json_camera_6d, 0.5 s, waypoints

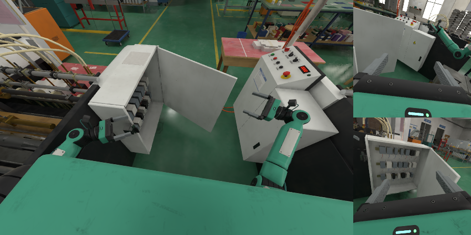R 404 -82 647, -81 -43 39, 51 -84 15, 110. L -251 39 596, 92 -26 28, 38 67 -63, 110. Camera 1499, 0 -58 -81
{"right": {"position": [0.404, -0.082, 0.647], "rotation": [-0.269, -0.323, -0.907, 0.514, -0.845, 0.148], "gripper": 0.110}, "left": {"position": [-0.251, 0.039, 0.596], "rotation": [0.019, -0.692, -0.722, 0.382, 0.673, -0.634], "gripper": 0.110}}

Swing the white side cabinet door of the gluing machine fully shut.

{"right": {"position": [0.406, -0.119, 0.661], "rotation": [-0.321, -0.417, -0.851, 0.583, -0.794, 0.169], "gripper": 0.038}, "left": {"position": [-0.251, 0.039, 0.596], "rotation": [0.019, -0.692, -0.722, 0.382, 0.673, -0.634], "gripper": 0.110}}
